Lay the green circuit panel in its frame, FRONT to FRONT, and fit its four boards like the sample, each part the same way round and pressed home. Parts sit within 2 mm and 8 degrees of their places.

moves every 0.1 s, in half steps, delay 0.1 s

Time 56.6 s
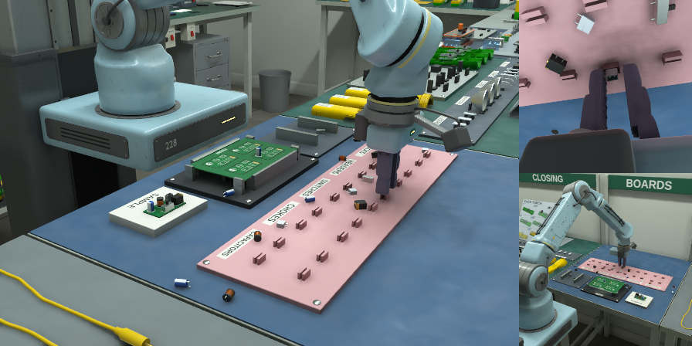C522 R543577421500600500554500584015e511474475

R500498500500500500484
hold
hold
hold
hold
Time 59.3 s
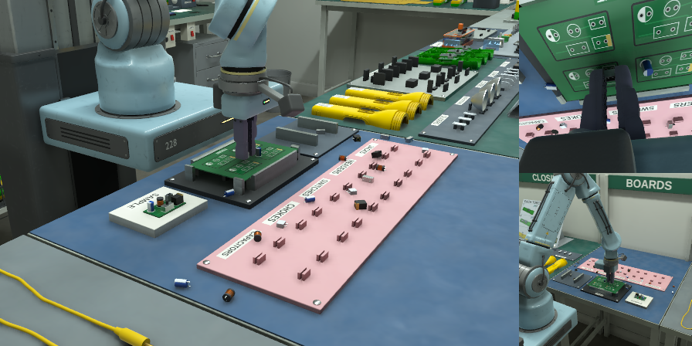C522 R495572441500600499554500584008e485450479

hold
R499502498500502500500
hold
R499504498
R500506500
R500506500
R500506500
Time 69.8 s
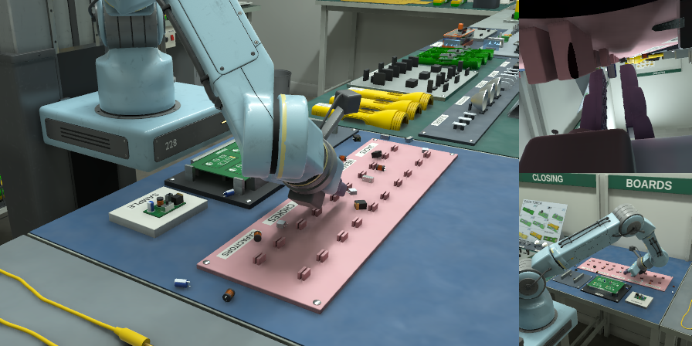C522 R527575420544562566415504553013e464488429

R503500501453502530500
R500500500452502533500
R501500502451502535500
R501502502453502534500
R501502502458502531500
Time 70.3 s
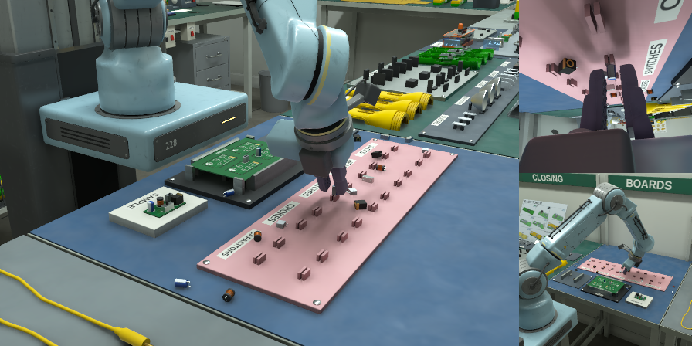C522 R527576420523592532415503553013e478471446

R500500500463502528500
R500498500469502522500
R500500500477502517500
R500502500488502510500
hold
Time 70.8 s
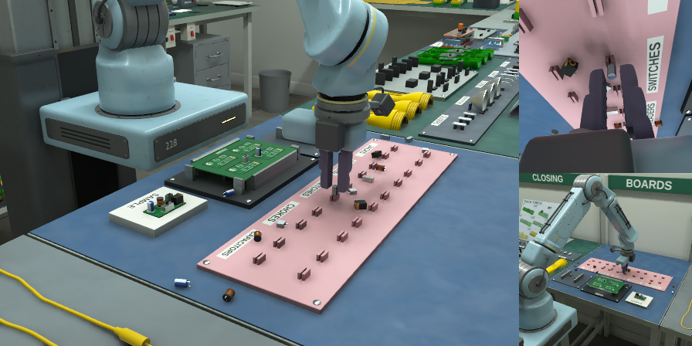C522 R527576420502600501416501554013e493465464

hold
hold
R498504501500522500500
R498506501500540500500
R498504501502530499500
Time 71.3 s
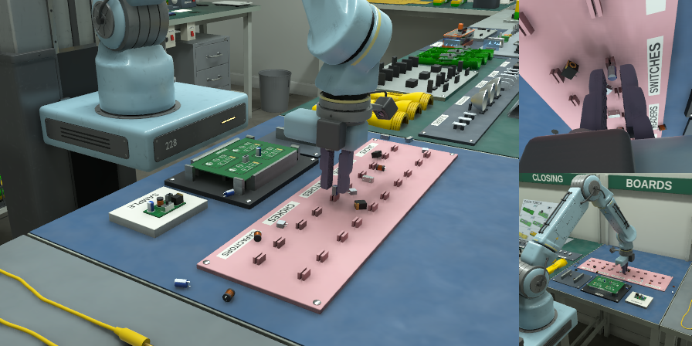C522 R527576420501600499420501560013e495465465

R498502501502512499487
R497500499500502500500
hold
hold
hold
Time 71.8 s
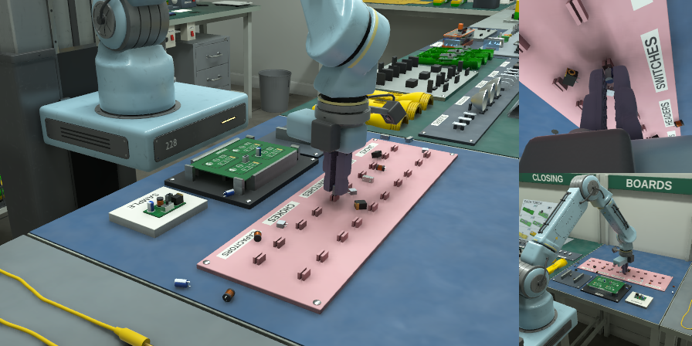C522 R527577420501600500428501570007e496465466

hold
hold
hold
R500492500
R497482502e487486501
R479472508500496500500e474474507
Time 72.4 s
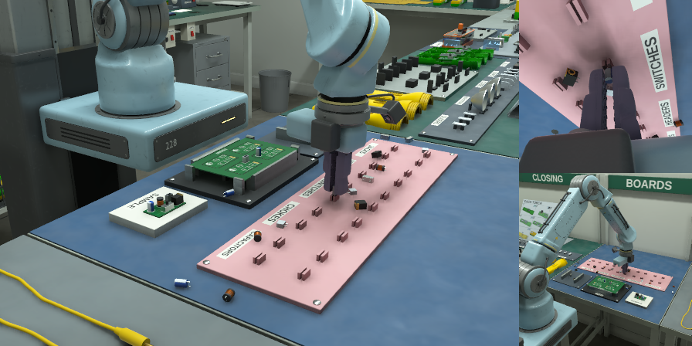C522 R527576420501600500428501570006e496465466

R457468515500492500500
R433474528500488500500
R412482537500486500500
R403490538500484500500
R406494535501484502500
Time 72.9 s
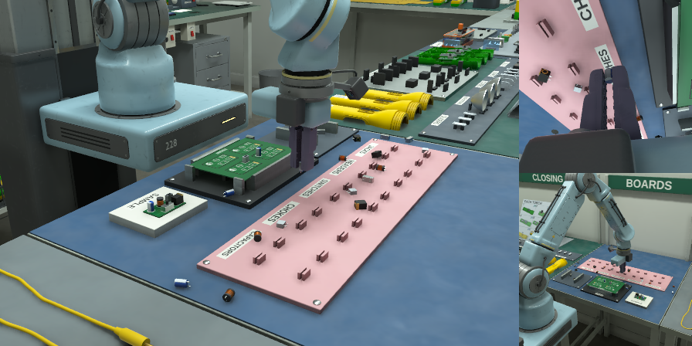C522 R513570425501600499423501564006e485455469

R420498531501486502500
R430502528501488502500
R452512518500492500500
R478520509
R490516504
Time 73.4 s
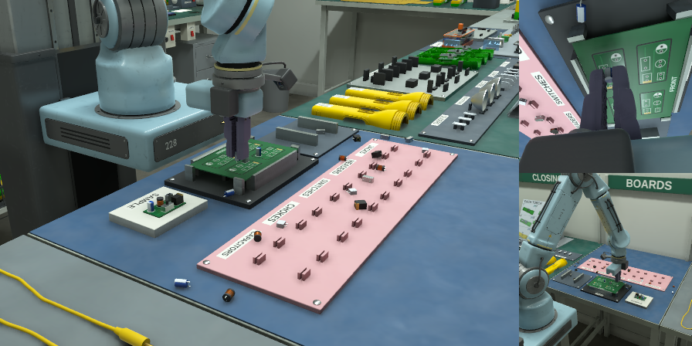C522 R493570433501600499416501554006e474449470

hold
hold
hold
R500500500498514501500
R500500500498528504500
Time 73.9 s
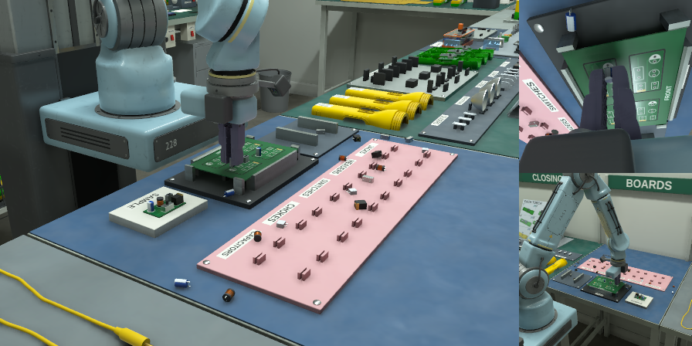C522 R492572433501600499416501554006e474450469

R500500500498534504500
R501500497497530502500
R499500498497520502500
hold
hold
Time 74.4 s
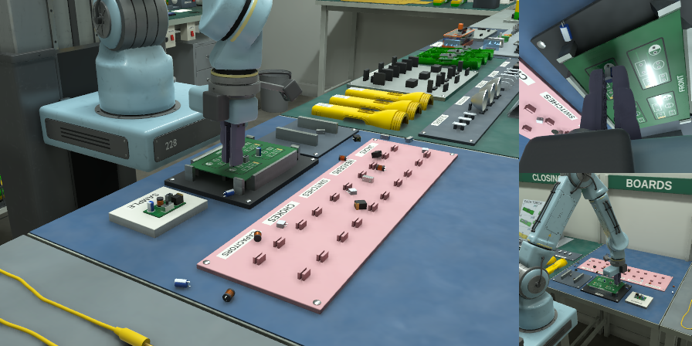C522 R492572433498600497432501573006e478450472

hold
R500502500500502500500
R500504500500508500500
R500504500500510500500
R500504500
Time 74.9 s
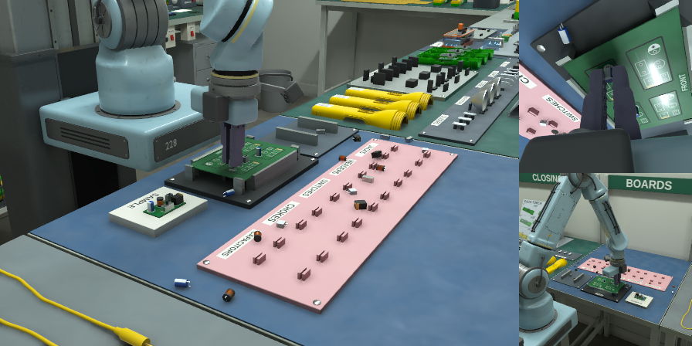C522 R492572433498600497435501576006e479450472

R500506500
R500510500
R500512500
R500500500
hold
hold
